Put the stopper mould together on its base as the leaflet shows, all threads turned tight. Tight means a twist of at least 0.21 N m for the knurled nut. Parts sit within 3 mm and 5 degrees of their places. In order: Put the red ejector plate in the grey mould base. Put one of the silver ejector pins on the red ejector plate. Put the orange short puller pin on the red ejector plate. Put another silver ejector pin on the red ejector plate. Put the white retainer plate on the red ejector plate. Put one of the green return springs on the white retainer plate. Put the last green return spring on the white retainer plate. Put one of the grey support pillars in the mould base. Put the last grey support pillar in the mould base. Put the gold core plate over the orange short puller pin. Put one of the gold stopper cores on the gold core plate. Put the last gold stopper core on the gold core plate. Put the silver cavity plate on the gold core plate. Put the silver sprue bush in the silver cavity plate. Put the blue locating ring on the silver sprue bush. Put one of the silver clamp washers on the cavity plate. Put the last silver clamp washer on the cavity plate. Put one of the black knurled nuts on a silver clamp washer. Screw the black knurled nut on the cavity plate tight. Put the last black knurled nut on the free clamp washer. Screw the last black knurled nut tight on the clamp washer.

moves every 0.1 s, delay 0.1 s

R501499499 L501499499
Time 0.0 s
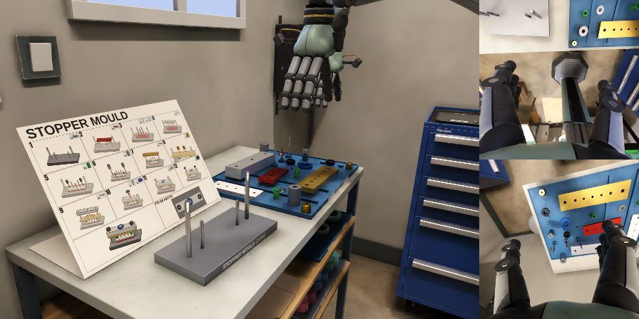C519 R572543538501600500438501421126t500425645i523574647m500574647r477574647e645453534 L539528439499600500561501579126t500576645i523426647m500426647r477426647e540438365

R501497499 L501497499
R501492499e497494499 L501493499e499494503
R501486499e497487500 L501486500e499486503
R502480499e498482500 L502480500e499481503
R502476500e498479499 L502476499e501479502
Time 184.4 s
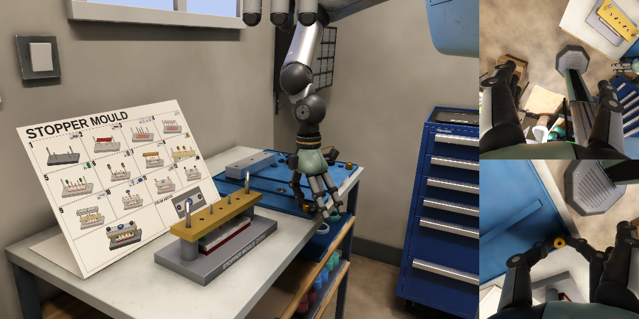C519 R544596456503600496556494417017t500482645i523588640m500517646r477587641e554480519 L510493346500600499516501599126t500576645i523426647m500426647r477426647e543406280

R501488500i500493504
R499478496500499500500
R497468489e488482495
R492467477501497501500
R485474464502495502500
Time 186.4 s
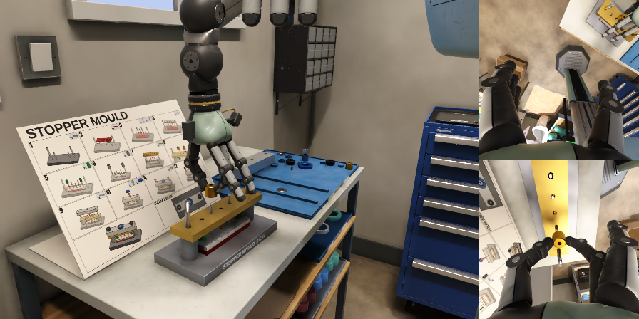C519 R486567413506600496581493442017t500482645i523580644m500517646r477589640e520463470 L510493346500600499516501599126t500576645i523426647m500426647r477426647e543406280

hold
hold
hold
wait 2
R502499502
hold
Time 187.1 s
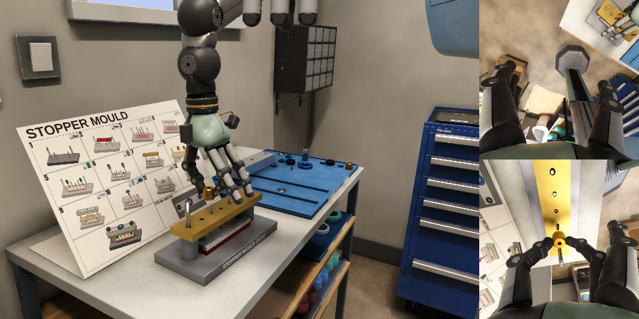C519 R486568413505600496581494442017t500482645i523580644m500517646r477589640e520464471 L510493346500600499516501599126t500576645i523426647m500426647r477426647e543406280

hold
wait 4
R503503503
R504507504500500499500
R503509504
R502508503
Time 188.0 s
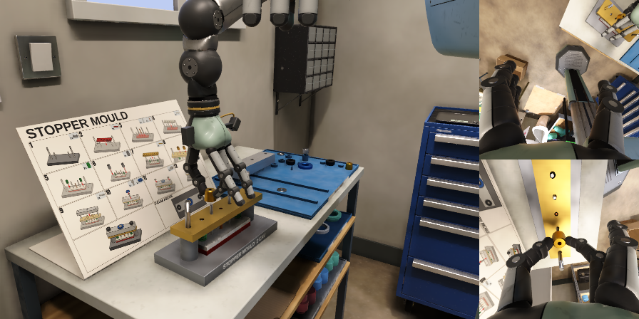C519 R487570414506600496581493442017t500482645i523580644m500517646r477589640e520465471 L510493346500600499516501599126t500576645i523426647m500426647r477426647e543406280

R502507502
R501507501
R501508500t500506498i500498500m500490496
R502509501
R501507501
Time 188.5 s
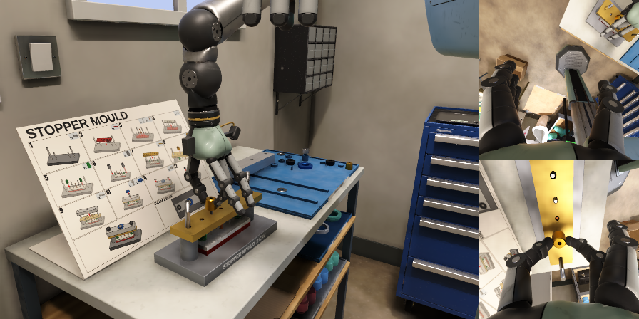C519 R487575414506600496581493442017t500482645i523579645m500517646r477589640e520468470 L510493346500600499516501599126t500576645i523426647m500426647r477426647e543406280

R501504501
hold
hold
hold
Rt500503499m500495498
Rt500499500m500499500
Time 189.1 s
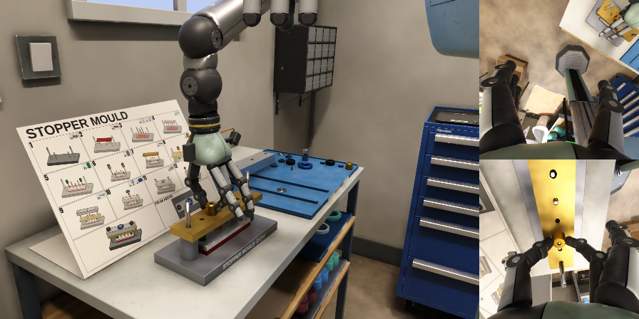C519 R487577415506600497581493442017t500482645i523578644m500517646r477589640e520469470 L510493346500600499516501599126t500576645i523426647m500426647r477426647e543406280

Rm500501500
hold
Rt500499500m500501500
Rt500498500i500502499m500501500
Rt500494500i500503499m500505500r500502499
Ri500513493r500506495
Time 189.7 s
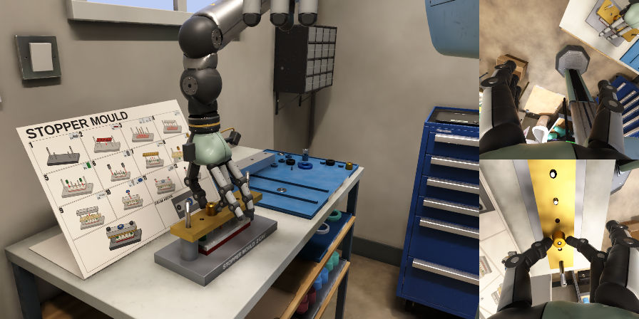C519 R487577415506600496581493442023t500479645i523580644m500520646r477589640e520469470 L510493346500600499516501599126t500576645i523426647m500426647r477426647e543406280

Ri500516491
Ri500516490m500502500r500508494
Ri500511492r500509493
Ri500507494r500507494
R501496501r500505496
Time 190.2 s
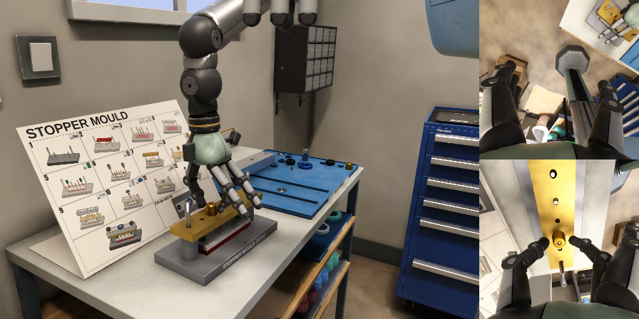C519 R487577415506600496581493442031t500475645i523599632m500524646r477600632e520469470 L510493346500600499516501599126t500576645i523426647m500426647r477426647e543406280

R502489501i500503497
R503477504
R505466508500502500500
R511464518501505500500
R519471532501508500500e509480535
